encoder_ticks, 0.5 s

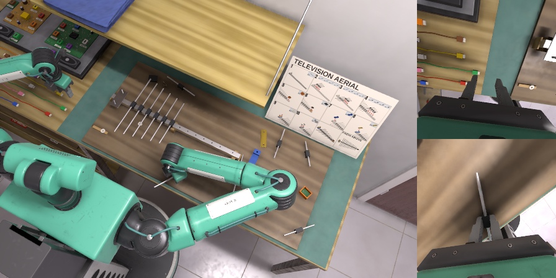R joints 97 45 -111 142 -99 77 130, 337 -162 31, -1 0 -100, -54 -84 1, 16. L joints 89 82 -83 130 -87 94 -132, 412 383 122, 1 0 -100, 1 -100 0, 40. Torso joints 564. Base. Camera 8 -413 1343, 37 15 -92, 45 -89 4
3150,2561,786,3668,918,2919,3530,16,3058,2982,1100,3526,1057,3113,550,40,564,0,0,2048

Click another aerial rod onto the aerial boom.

3164,2562,801,3671,944,2927,3527,0,3058,2983,1100,3526,1057,3113,550,40,564,0,0,2048
